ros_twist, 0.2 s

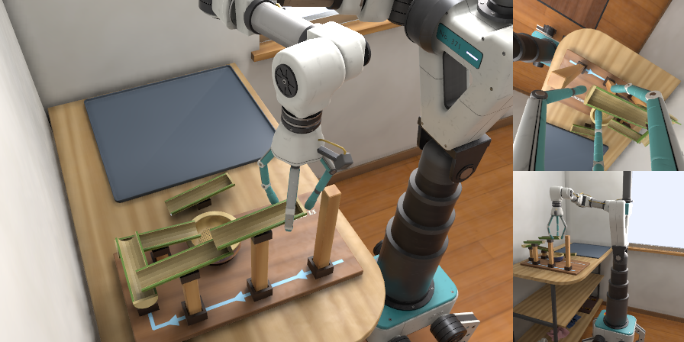R 441 79 1031, 3 -1 -100, 100 -4 3, 55, tips 0 -34 199, 30 17 200, -29 17 200. Base. Camera 731 590 1726, -28 -64 -71, -92 40 0

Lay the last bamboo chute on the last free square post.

twist: {linear: {x: 0.003, y: -0.001, z: 0.020}, angular: {x: 0.00, y: 0.00, z: 0.00}}
gripper: {position: 0.063}
thumb: {thumb_x: 0.000, thumb_y: -0.027, thumb_z: 0.005}
index: {index_x: 0.014, index_y: 0.009, index_z: 0.000}
middle: {middle_x: -0.022, middle_y: 0.013, middle_z: 0.001}
cmd_vel: {linear: {x: 0.000, y: 0.000}, angular: {z: 0.00}}
